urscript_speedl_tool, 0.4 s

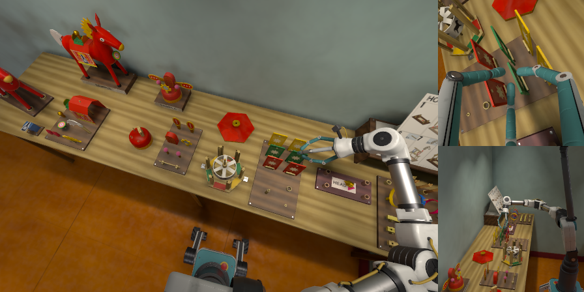R 358 800 324, -60 78 19, 79 54 27, 23, tips 0 -18 200, 16 9 199, -16 9 199. Base. Camera 934, -1 91 41, 100 1 0

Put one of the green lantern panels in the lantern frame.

speedl(in_tool([-0.010, 0.017, 0.024, 0.00, 0.00, 0.00]), a=5)
rq_move(220)
set_thumb([0.000, 0.000, 0.000])
set_index([0.000, 0.000, 0.000])
set_middle([0.000, 0.000, 0.000])
set_base([0.000, 0.000, 0.000])
